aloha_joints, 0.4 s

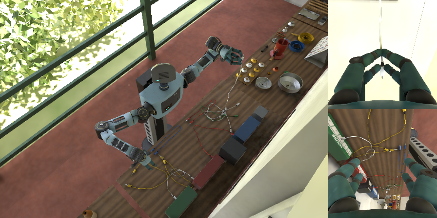R joints 73 114 -58 122 119 -94 -157, 298 -408 1136, 4 26 -96, -98 17 0, 89, tips 19 -53 131, 19 52 131, -19 52 131, -19 -52 131. L joints 117 87 -42 124 80 -81 -53, 373 352 1527, 100 0 -4, 0 100 0, 0, tips 19 3 132, 19 -7 132, -19 -10 131, -19 10 131. Torso joints 760. Base. Camera 775 -660 2594, -40 35 -85, 71 70 -5
[2.040, 1.519, -0.730, 2.172, 1.404, -1.419, -0.928, 0.00, 0.019, 0.003, 0.132, 0.019, -0.007, 0.132, -0.019, -0.010, 0.131, -0.019, 0.010, 0.131, 1.267, 1.988, -1.008, 2.123, 2.080, -1.646, -2.742, 0.79, 0.019, -0.053, 0.131, 0.019, 0.052, 0.131, -0.019, 0.052, 0.131, -0.019, -0.052, 0.131, 0.760, 0.000, 0.000, 0.000]

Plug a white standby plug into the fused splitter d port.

[2.110, 1.415, -0.787, 2.141, 1.224, -1.321, -0.868, 0.00, 0.019, -0.017, 0.119, 0.019, 0.023, 0.113, -0.019, 0.016, 0.116, -0.019, -0.016, 0.116, 1.267, 1.988, -1.009, 2.123, 2.081, -1.645, -2.743, 0.80, 0.019, -0.053, 0.131, 0.019, 0.053, 0.131, -0.019, 0.052, 0.131, -0.019, -0.052, 0.131, 0.760, 0.000, 0.000, 0.000]
